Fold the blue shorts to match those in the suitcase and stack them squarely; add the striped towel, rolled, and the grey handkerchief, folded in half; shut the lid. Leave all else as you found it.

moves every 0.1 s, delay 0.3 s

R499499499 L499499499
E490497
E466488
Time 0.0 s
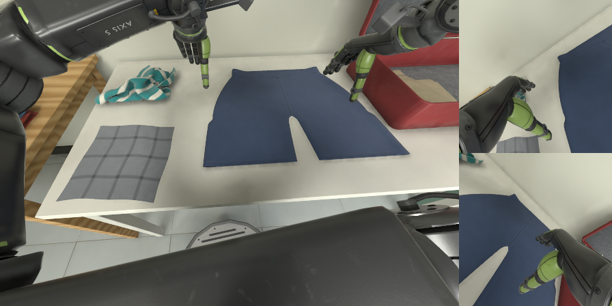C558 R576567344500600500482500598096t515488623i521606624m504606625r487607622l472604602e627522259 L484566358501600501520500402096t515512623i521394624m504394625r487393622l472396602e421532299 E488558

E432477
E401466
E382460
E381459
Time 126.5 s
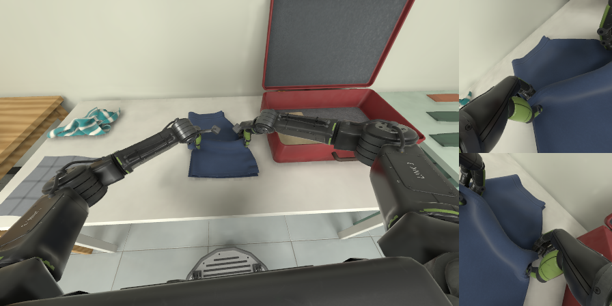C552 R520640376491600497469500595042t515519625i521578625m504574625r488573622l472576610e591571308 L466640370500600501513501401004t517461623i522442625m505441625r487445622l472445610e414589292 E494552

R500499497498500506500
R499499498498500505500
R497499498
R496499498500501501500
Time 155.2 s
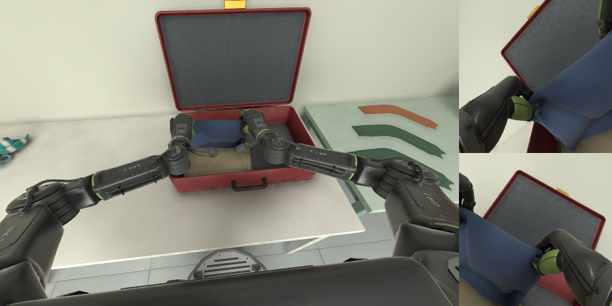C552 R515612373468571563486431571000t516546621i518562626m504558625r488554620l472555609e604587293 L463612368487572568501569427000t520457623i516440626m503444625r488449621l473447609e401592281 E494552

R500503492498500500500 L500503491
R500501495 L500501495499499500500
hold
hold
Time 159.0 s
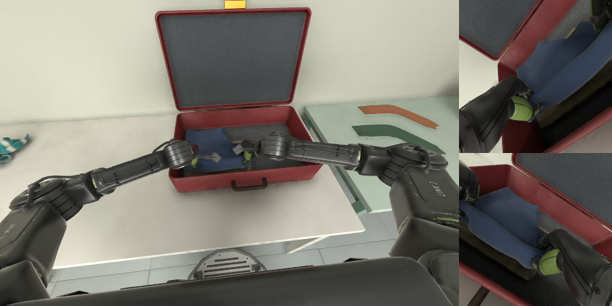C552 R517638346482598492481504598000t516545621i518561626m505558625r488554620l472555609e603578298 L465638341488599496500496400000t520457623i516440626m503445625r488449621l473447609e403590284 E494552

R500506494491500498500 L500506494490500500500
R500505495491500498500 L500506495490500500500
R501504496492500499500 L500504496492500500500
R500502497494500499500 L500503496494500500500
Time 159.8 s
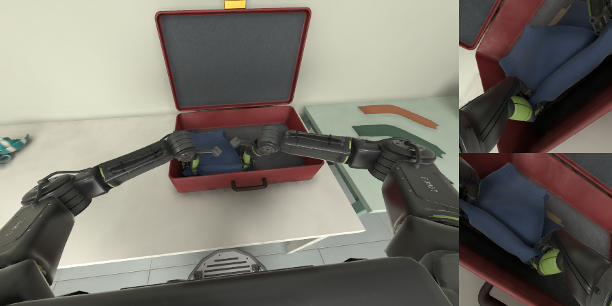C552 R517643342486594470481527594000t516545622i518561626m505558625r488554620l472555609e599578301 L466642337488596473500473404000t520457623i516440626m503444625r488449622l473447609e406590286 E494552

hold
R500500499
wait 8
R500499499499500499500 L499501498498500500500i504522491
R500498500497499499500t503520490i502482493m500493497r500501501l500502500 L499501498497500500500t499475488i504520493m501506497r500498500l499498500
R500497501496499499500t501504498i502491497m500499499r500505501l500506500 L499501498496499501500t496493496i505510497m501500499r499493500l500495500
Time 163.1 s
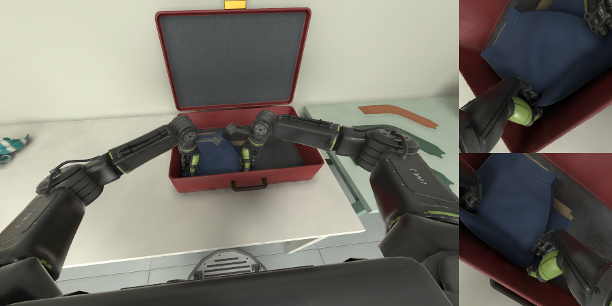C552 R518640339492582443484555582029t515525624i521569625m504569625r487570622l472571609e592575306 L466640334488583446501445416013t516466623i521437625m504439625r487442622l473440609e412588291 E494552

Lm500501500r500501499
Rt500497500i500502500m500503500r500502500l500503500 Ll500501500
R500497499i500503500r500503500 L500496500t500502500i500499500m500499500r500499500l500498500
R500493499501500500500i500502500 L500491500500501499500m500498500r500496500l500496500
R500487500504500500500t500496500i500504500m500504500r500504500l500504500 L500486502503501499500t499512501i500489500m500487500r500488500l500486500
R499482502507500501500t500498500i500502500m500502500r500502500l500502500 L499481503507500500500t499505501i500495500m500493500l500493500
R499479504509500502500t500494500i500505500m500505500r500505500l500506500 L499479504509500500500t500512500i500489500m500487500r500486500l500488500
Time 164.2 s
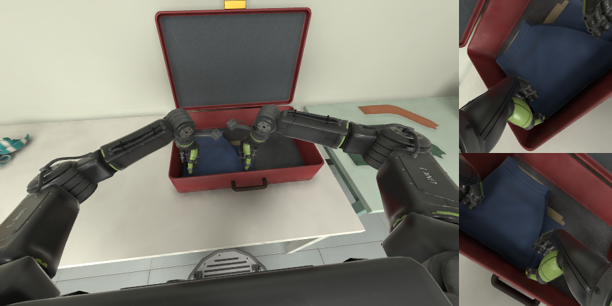C552 R518632341490588453483545588043t514518624i521576625m504576625r487576622l472579609e595572306 L466632336488588455500455411038t515479624i521426625m504426626r487427622l472426610e410585292 E494552

R499483508512500502500t500498500m500502500 L499483508512500500500t500502500i500499500m500499500r500499500l500499500
R499484509512500503500t500497500i500503500m500503500r500503500l500503500 L499484509512500500500t500505500i500496500m500496500r500496500l500496500
R499485510512500503500 L498485510512500500500t500502500i500499500m500499500r500498500l500499500
R499486510512500502500t500497500i500502500m500502500r500503500l501503500 L498486511512500500500t500504500i500496500m500496500r500496500l500496500e494494499
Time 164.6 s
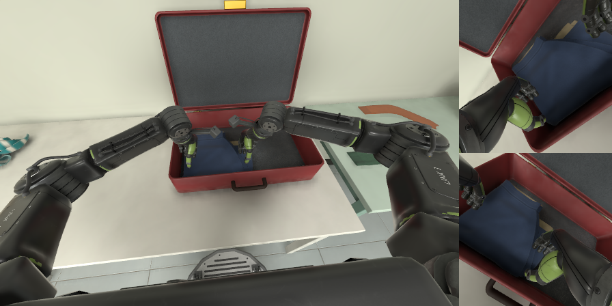C552 R517625345487594470481528594049t515515624i521579625m504579625r487579622l472581609e598569304 L465625341488595472500472404047t515484625i521422625m504422626r487422622l472419609e407583291 E494552

R498486511512500502500i500502500 L499487511512500500500t500502500i500498500m500498500r500498500l500498500
R499489510510500502500m500502500 L499489509510500500500t500503500i500497500m500498500r500498500l500498500
R499492507507500502500m500501500 L499492507508500500500
R499495504504500501500 L499495504505500500500r500499500
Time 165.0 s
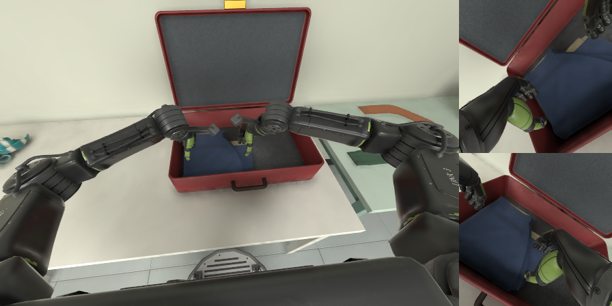C552 R516618352483598489480507598055t515511624i521582625m504582625r487583622l473585609e601567303 L465618347488599492500492400054t515488625i521419625m504418626r487418622l472415609e404580290 E494552

hold
hold
hold
hold
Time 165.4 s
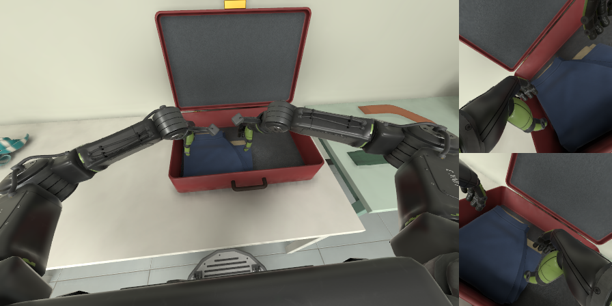C552 R516616354482598496480500598057t515511624i522583625m504583625r487583622l473585609e602567302 L465616350488599500500500400057t514490625i521417625m504418626r487417622l472415609e403580290 E494552

hold
L500500499
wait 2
R502493497504500500500t500498500i499502500m500502500r500502500l500501500 L496491496503500499500t501501500i500499500m500498500r500498500l501499500
R504486495507500499500t500496500i499504500m500504500r500504500 L491483492506501499500t501504500i500496500m500496500r500496500l501498500
R505481493510499498500l500501500 L484478486510501498500
R506479492513499497500t500497500i500503500m500503500r500503500l500502500 L476477482512501497500t500503500i500497500m500497500r500497500l500499500
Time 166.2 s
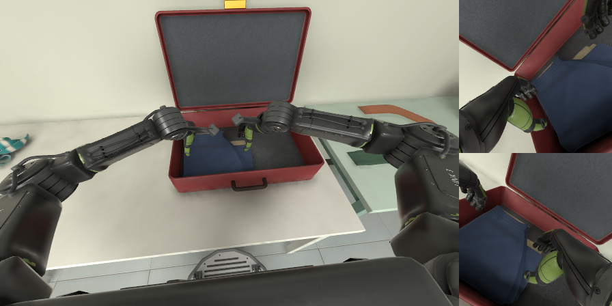C552 R516616354482598497480500598057t515511624i521583625m504583625r487583622l473585609e603567302 L465616349488599500500500400057t515490625i521417625m504418626r487417622l472415609e402579289 E494552

R508482492512499498500t500498500 L468481480511502496500
R507485492510499499500t500498500i500502500m500502500r500502500l500503499 L462486479509503497500t500502500i500498500m500498500r500498500l500497499e459488455
R507489493509500498500 L459490480508503497500
R507491494508500498500t500498500r500502500l500502499 L459492481508502497500t500502500m500498500r500498500l500497499
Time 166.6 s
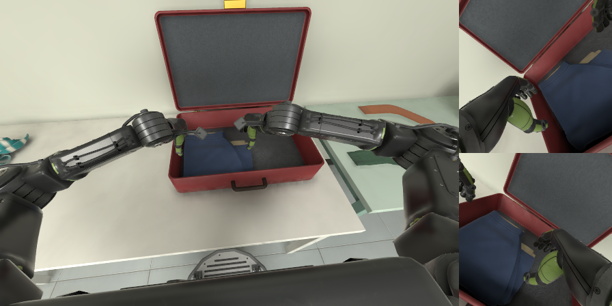C552 R519608352485598513479484596065t515507624i521587625m504587625r487588622l473588609e607566299 L456607344492598516499516401065t515493625i521413625m504413626r487413622l473412609e389577278 E494552

R506493494508499499500i500501500m500501500l500502500 L458494481507502497500i500499500r500499500
R505494495508499499500t500498500m500501500e506497495 L458495481506502498500i500499500m500498500r500499500l500498500
R505495495507500499500i500501500m500501500l500501500e505497496 L457496482506502498500t500501500l500499500
R505495496506500499500i500502500m500501500r500501500l500501500e504500496 L457497483506502497500t500501500i500499500r500499500l500499500
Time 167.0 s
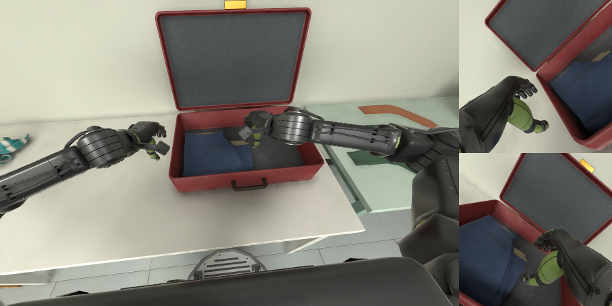C552 R522603351487596526478472593068t515505624i521588625m504589625r487590622l473591608e611566296 L439603337497596528496528404069t515495625i521411625m504411626r487410622l473409608e374570254 E494552

R505498496506500500500i500501500m500501500 L457497484506502497500t500501500i500499500
R504499496506500500500t500499500i500501500m500501500 L459498485505501498500t500501500i500499500r500499500
R503498497504500499500 L467499487504501499500
R502498498503500499500 L477500491503501499500
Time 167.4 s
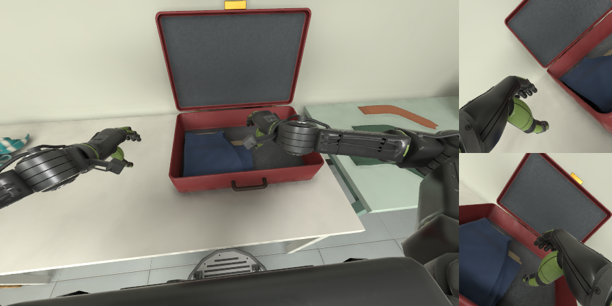C552 R524601349488593536477463590071t515504624i521590625m504590625r487590622l472592608e613566294 L420601330501593537494537407071t515496625i521410625m504410626r487410622l472407608e368555229 E494552

R501499499 L487499495
hold
hold
hold
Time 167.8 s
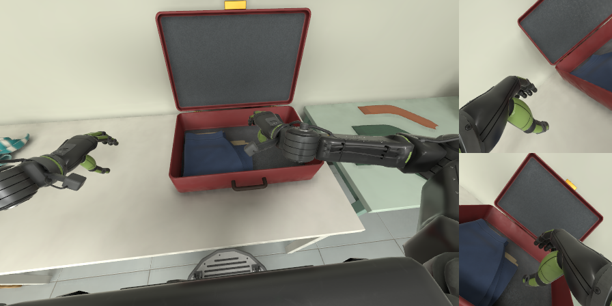C552 R525601349489590541476457587072t515503624i521590625m504590625r487591622l472592608e613566293 L407601325503591542493542410072t515497625i521410625m504410626r487409622l472407608e369546219 E494552

hold
hold
L502498500
L502498501
hold
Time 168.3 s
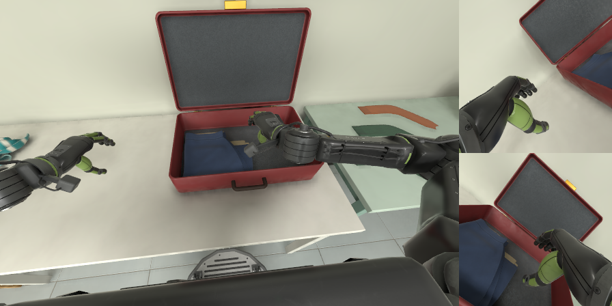C552 R525601349489590541476457587072t515503624i521591625m504590625r487591622l472592608e613566293 L407601325503591542493542410072t515497625i521410625m504410626r487409622l472407608e369546219 E494552

hold
hold
B500501500
B500504500
B500509500
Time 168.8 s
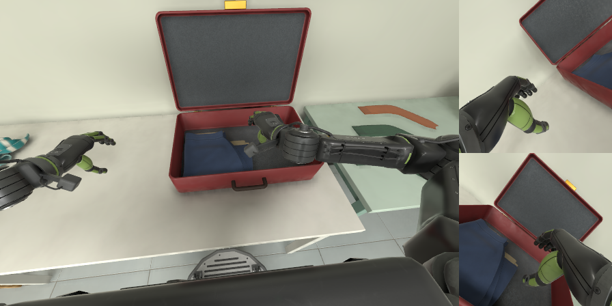C552 R525601349489590541476457587072t515503624i521591625m504590625r487591622l472592608e613566293 L407601326503591542493542410072t515497625i521410625m504410626r487409622l472407608e369546219 E494552

B500513500
B500518500
B500522500
B500527500
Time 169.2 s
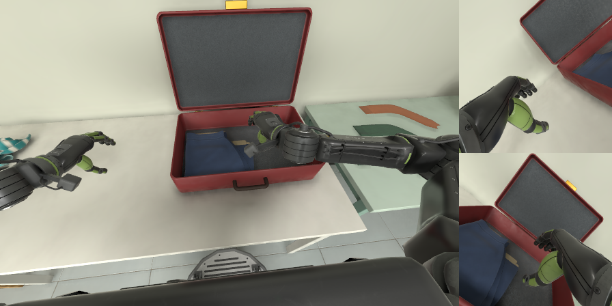C552 R525601349489590541476457587072t515503624i521591625m504590625r487591622l472592608e613566293 L407601326503591542493542410072t515497625i521410625m504410626r487409622l472407608e369546219 E494552

B500531500
B500535500
B500538500
B500542500
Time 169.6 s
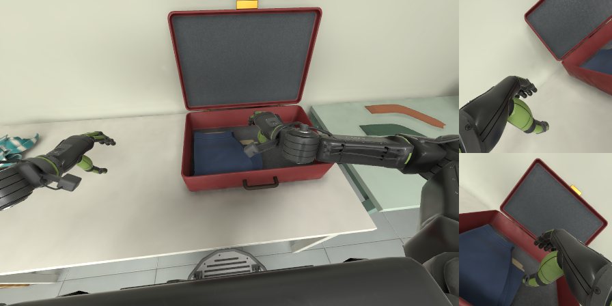C552 R525601349489590541476457587072t515503624i521591625m504590625r487591622l472592608e613566293 L407601326503591542493542410072t515497625i521410625m504410626r487409622l472407608e368546219 E494552

B500545500
B500549500
B500552500
B500555500
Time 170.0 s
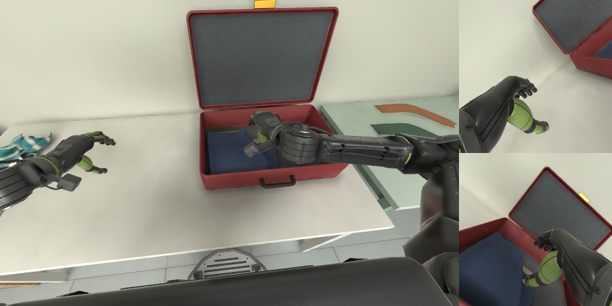C552 R525601349489590541476457587072t515503624i521591625m504590625r487591622l472592608e615566294 L407601326503591542493542410072t515497625i521410625m504410626r487409622l472407608e371546219 E494552

B500557500
B500560499
B500562499
B500563500
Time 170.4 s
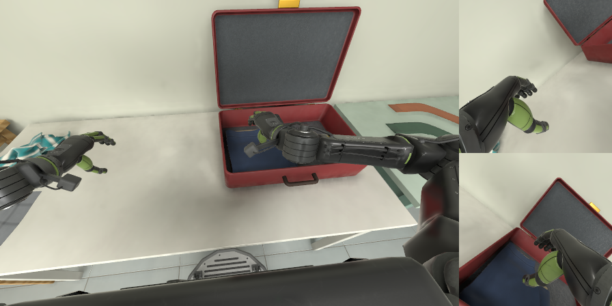C552 R525601349489590541476457587072t515503624i521591625m504590625r487591622l472592608e616566294 L407601326503591542493542410072t515497625i521410625m504410626r487409622l472407608e372546219 E494552

B500564500
B500566500
B499566500
B499567500
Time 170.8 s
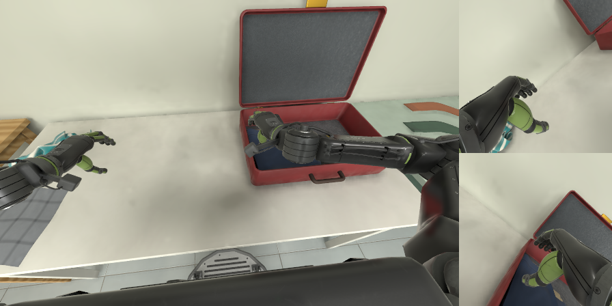C552 R525601349489590541476457587072t515503624i521591625m504590625r487591622l472592608e617566294 L407601326503591542493542410072t515497625i521410625m504410626r487409622l472407608e372546220 E494552

B500568500
B500567500
B500566500
B500566500
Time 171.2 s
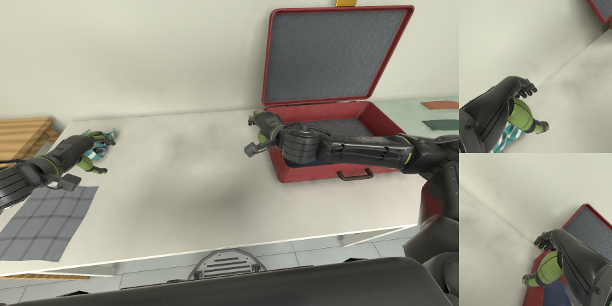C552 R525601349489590541476457587072t515503624i521591625m504590625r487591622l472592608e613566294 L407601326503591542493542410072t515497625i521410625m504410626r487409622l472407608e369546219 E494552

B500565500
B500563500
B500561500
B500560500
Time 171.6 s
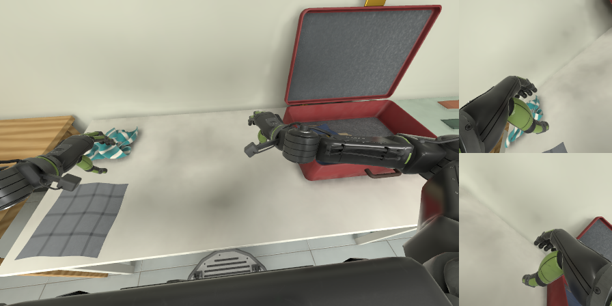C552 R525601349489590541476457587072t515503624i521591625m504590625r487591622l472592608e617566294 L407601326503591542493542410072t515497625i521410625m504410626r487409622l472407608e372546219 E494552

B500558500
B500555500
B500552500
B500549499
